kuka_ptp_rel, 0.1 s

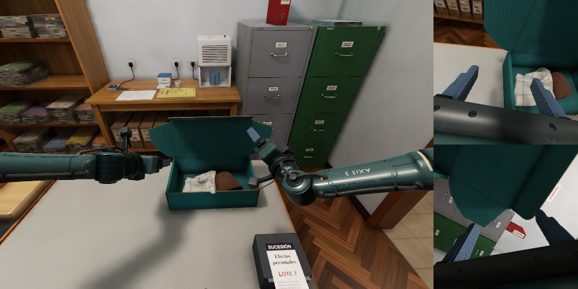R joints 94 44 -124 113 -22 -63 -11, 594 -166 263, 98 16 -7, -5 68 73, 92. L joints 98 45 -122 105 26 -40 -90, 600 180 189, 78 -17 -61, -20 -98 3, 86. Torso joints 472. Base. Head -3 36. Camera 117 -4 596, 81 -4 -58, -5 -100 0

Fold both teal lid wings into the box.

R: PTP_REL {A1 -0.19, A2 2.13, A3 0.33, A4 0.12, A5 -1.39, A6 2.40, A7 -3.40}
R: GRIP(96.5)
L: PTP_REL {A1 -1.57, A2 2.28, A3 1.75, A4 -0.38, A5 -5.37, A6 3.12, A7 1.18}
L: GRIP(94.4)
SET_torso({t1 -1.2})
